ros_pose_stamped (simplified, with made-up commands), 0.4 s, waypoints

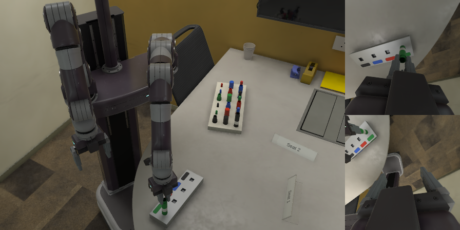R 344 -264 317, 0 0 -100, 0 -100 0, 94. L 493 -81 125, 0 0 -100, -8 -100 0, 18. Base. Camera 1148 -442 1184, -64 40 -65, 54 84 -1
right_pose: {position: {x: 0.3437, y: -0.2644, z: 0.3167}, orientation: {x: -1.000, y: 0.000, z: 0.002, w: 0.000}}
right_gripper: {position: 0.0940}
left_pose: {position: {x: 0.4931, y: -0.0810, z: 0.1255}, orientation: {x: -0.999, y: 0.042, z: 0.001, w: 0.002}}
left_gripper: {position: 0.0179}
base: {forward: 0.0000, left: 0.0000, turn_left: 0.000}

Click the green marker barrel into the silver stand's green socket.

right_pose: {position: {x: 0.3420, y: -0.2633, z: 0.3187}, orientation: {x: -1.000, y: 0.000, z: 0.000, w: -0.001}}
left_pose: {position: {x: 0.4914, y: -0.0799, z: 0.1275}, orientation: {x: -0.999, y: 0.038, z: 0.000, w: 0.005}}
left_gripper: {position: 0.0419}
base: {forward: 0.0002, left: 0.0004, turn_left: 0.000}
